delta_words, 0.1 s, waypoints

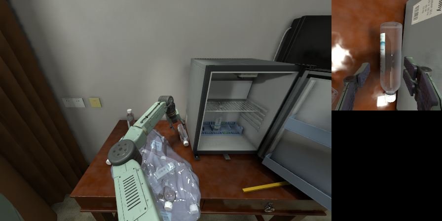R 90 498 661, 36 91 21, 92 -38 7, 64. Base. Camera 587, 0 48 88, 100 0 0

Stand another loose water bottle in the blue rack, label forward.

R right 18 down 32 away 7 tipaway 0 B500499500
